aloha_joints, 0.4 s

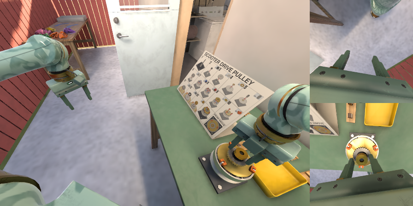R joints 101 47 -91 128 127 -108 -27, 378 -169 164, 1 1 -100, -61 -79 -1, 44. L joints 97 89 -84 116 131 -117 136, 371 450 182, 0 0 -100, -94 34 0, 67. Torso joints 321. Base. Camera 150 29 520, 67 25 -70, 35 -94 0
[1.699, 1.557, -1.464, 2.024, 2.295, -2.039, 2.371, 0.61, 1.767, 0.824, -1.596, 2.237, 2.209, -1.882, -0.471, 0.40, 0.321, 0.000, 0.000, 0.000]

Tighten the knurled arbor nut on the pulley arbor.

[1.695, 1.556, -1.468, 2.022, 2.288, -2.031, 2.366, 0.61, 1.608, 0.819, -1.427, 2.238, 2.238, -2.039, -1.327, 0.40, 0.323, 0.000, 0.000, 0.000]
